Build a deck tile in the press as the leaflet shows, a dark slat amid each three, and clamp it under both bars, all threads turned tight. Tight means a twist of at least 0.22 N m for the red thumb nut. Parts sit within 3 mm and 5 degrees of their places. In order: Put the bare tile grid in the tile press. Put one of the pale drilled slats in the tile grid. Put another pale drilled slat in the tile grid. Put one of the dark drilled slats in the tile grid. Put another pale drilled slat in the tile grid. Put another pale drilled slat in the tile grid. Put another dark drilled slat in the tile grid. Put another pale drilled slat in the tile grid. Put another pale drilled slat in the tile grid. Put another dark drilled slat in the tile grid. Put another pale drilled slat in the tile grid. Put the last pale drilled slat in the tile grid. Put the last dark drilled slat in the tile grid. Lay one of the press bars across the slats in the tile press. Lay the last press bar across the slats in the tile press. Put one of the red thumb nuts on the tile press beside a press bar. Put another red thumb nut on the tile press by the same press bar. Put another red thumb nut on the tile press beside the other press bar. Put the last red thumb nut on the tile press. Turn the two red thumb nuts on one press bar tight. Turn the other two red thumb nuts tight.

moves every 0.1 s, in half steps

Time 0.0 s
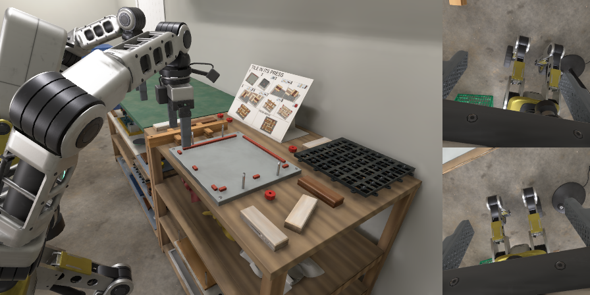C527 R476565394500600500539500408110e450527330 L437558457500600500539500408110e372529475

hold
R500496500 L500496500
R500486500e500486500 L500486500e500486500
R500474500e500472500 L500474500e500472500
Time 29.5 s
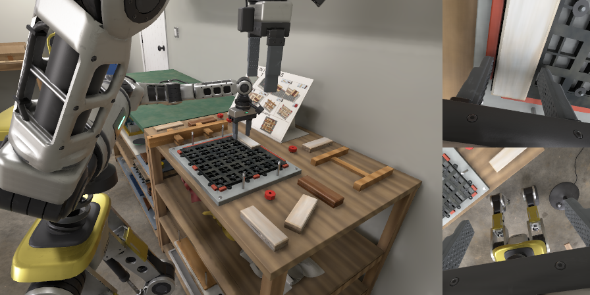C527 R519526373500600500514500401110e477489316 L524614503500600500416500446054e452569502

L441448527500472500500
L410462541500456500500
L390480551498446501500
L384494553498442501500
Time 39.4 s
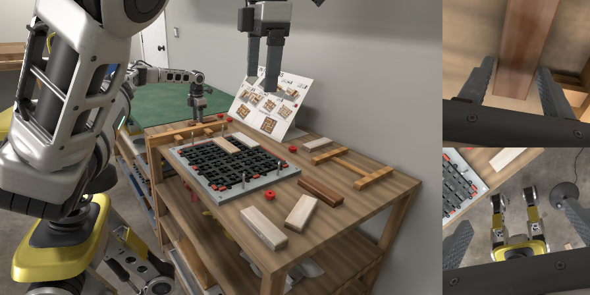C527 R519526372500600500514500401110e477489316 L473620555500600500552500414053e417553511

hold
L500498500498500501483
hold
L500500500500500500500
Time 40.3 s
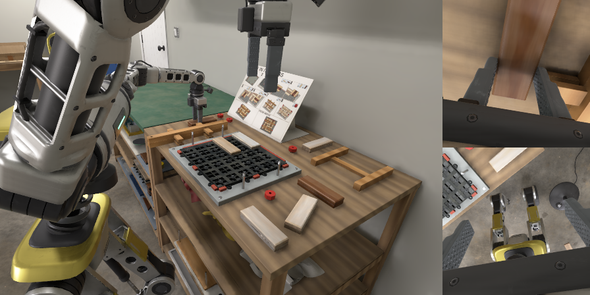C527 R519526373500600500514500401110e477489316 L473618555500600500552500414045e417553511

L508414491500506500500
L516404478500516500500
L535430451500538500500
L552468425500558500500
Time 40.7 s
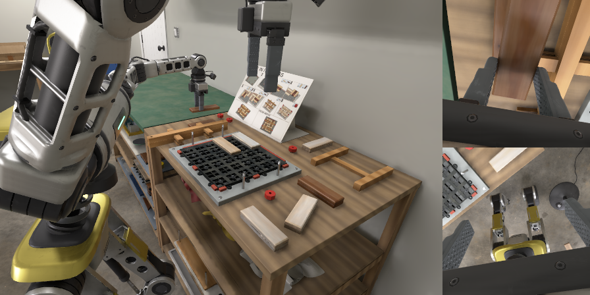C527 R519526372500600500514500401110e477489316 L476601551500600500544500410045e416551510

L563492411500568500500
L564498409498568501500
L563500411498568501500
L563502411500568500500e542524500
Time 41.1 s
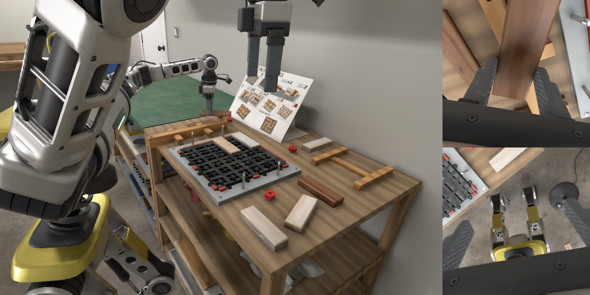C527 R519526372500600500514500401110e477489316 L491599530499600500488500401045e422555511

L563500411499568498500e549522497
L563500411497568499500e555526494
L563502411498568501500e562528489
L561504412500568500500
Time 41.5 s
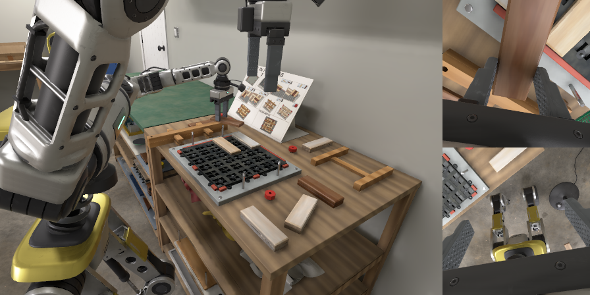C527 R519526373500600500515500401110e477489316 L504599510500600500440500420045e434561509

L555522422500560500500
L547542435500550500500
L527552460499530498500
L510550484499510498500
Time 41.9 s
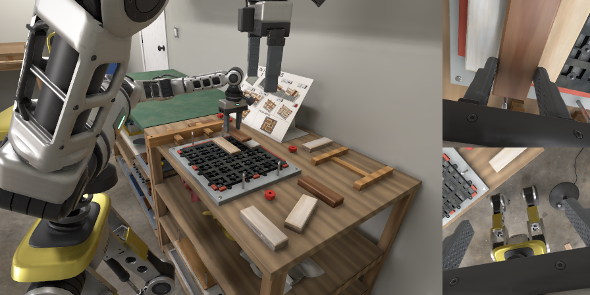C527 R519526372500600500514500401110e477489316 L514606497499600500416500446045e444567506

L499530498
L499510503
hold
hold
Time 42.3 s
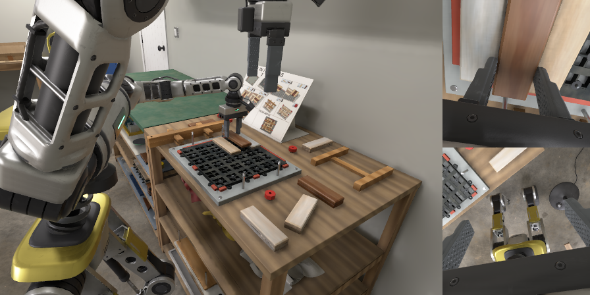C527 R519526372500600500514500401110e477489316 L514611496500600500415500447045e443568506

L500506500
L500512500
L500514500500502500500
L500512500
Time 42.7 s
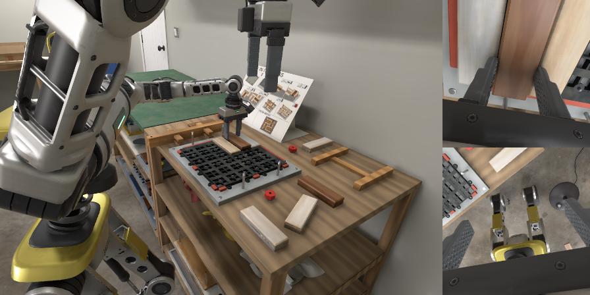C527 R519526372500600500514500401110e477489316 L514613497500600500415500448045e443568506

L500510500
L500508500500500500510
L500504500500500500509
hold
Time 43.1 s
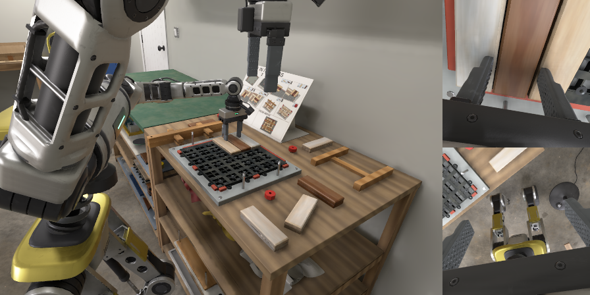C527 R519526372500600500514500401110e477489316 L514615497500600500415500448054e443569506

hold
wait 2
L503470497
L508440487500504500510
L526430456500518500500
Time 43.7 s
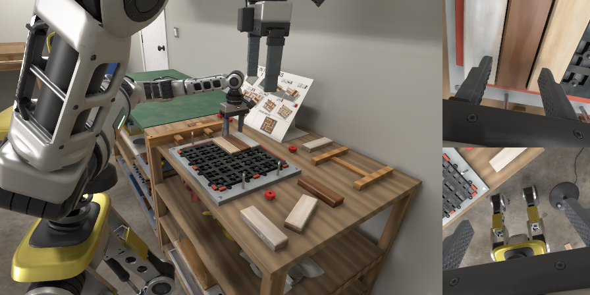C527 R519526373500600500514500401110e477489316 L515606494500600500413500450064e445568506

L546438427501530502500e570484476
L562460403500538500500e582474468
L567484393500544500500e586476459
L570498388500546500500e588488446
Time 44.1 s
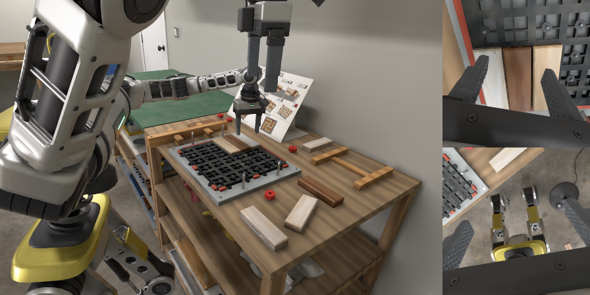C527 R519526372500600500514500401110e477489316 L529599473499600500402500478064e462563499

L572500388500546500500e585482438
L572500388500544500500
L570500388499544498500
L567502391497544499500
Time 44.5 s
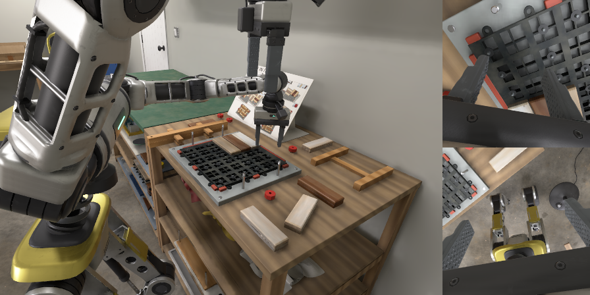C527 R519526372500600500514500401110e477489316 L545599448499600500401499512064e480561483

L563500399499540498500
L552500419500532500500
L537500443500524500500
L518500471499514498500
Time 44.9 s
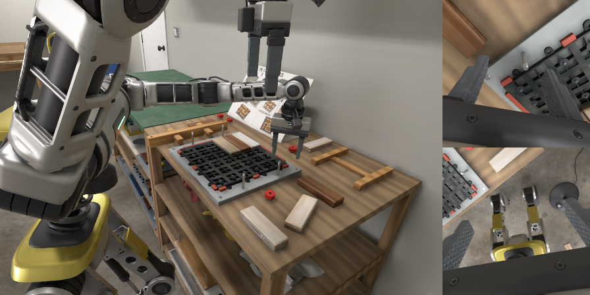C527 R519526372500600500514500401110e477489316 L554599432499600500406499534064e491558465

L506500492
hold
hold
B500500499
B500500489
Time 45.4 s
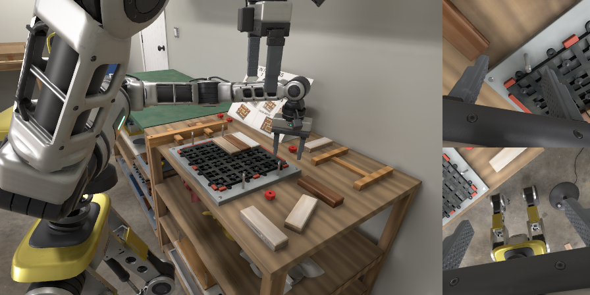C527 R519526372500600500514500401110e477489316 L555599432500600500406500535064e492558464

B500500473
L501500496 B500500456
R501500496 B500500445
B500500441
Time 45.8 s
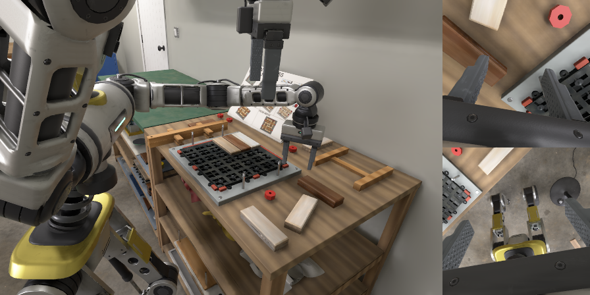C527 R518526360500600500503500400110e469489309 L560599415500600500411500546064e501558454

L500500500 B500500446
B500500458
B500500475
hold
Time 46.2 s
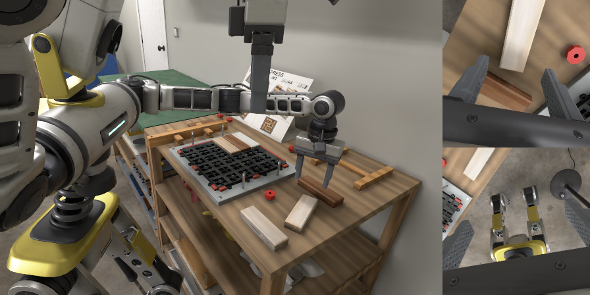C527 R514526348500600500490500400110e460489303 L563599397500600500418500557064e510558443

R499500504 L499500504
hold
hold
hold
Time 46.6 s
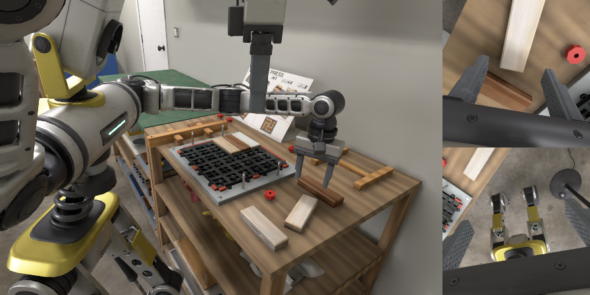C527 R514526348500600500490500401110e460489303 L563599397500600500418500557064e510558443

L501526502500500500496
L501554504
L500574506
L500580506
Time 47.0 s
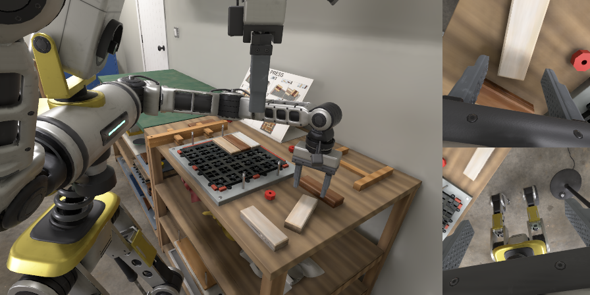C527 R514526348500600500490500401110e460489303 L564609398500600500418500557064e509563444

L501568504
L501546502
L500522500
L500508500
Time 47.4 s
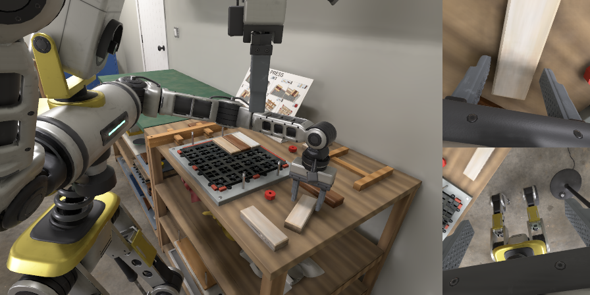C527 R514526348500600500490500401110e460489303 L564620398500600500418500557060e508568444

hold
L500500500500502500476
hold
hold
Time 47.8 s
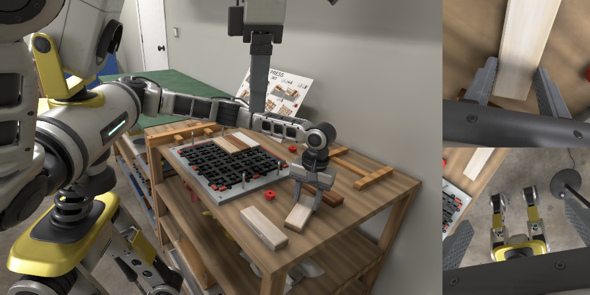C527 R514526348500600500490500401110e460489303 L564620398500600500418500558045e508568444

hold
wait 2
L500470500
L501438502
L497410511500502500500
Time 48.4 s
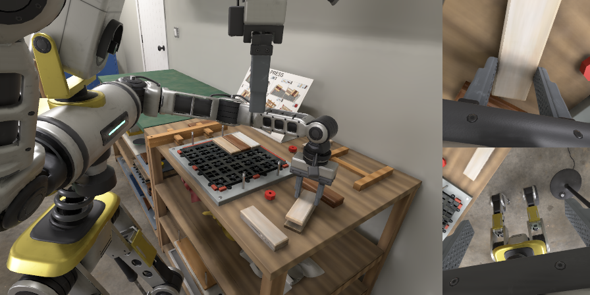C527 R514526348500600500490500401110e460489303 L564614399500600500418500558045e509566445

L491402530500506500500
L482432570500514500500e488470569
L472470607500522500500e473486601
L467494623501526502500
